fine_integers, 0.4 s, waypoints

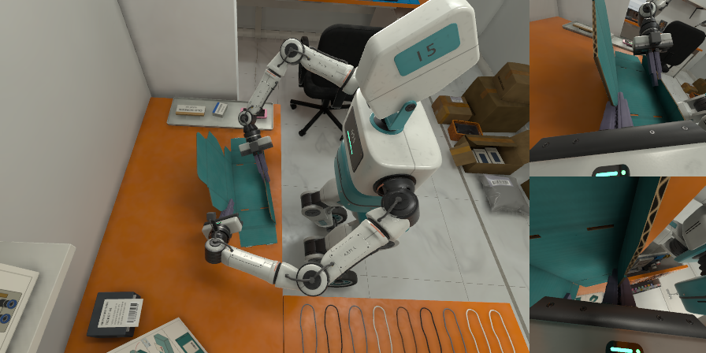R 405 -28 789, -33 76 -56, -92 -13 37, 3. L 544 91 797, -9 -87 -48, -90 -13 41, 3. Base. Camera 461 603 1793, -4 -54 -84, -100 -1 5
40498,-2750,78894,-17354,18206,12609,271,54399,9127,79723,17578,-11906,5981,257,0,0,0

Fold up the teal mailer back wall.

40505,-2747,78895,-17359,18297,12648,0,54396,9127,79635,17632,-11989,5916,2959,-4,-14,-6
